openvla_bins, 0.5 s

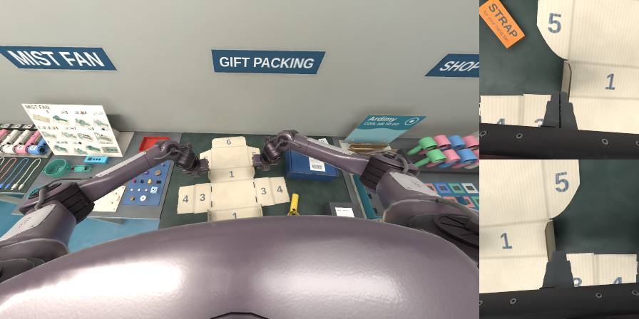R 102 37 822, -15 34 93, 99 -2 17, 0. L -186 62 808, 12 32 94, 98 -16 -7, 0. Base. Head -6 60. Camera 1638, 0 -49 -87

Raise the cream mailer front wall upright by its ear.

122 120 133 109 133 123 103 136 162 109 170 120 129 93 128 128 128 128 128
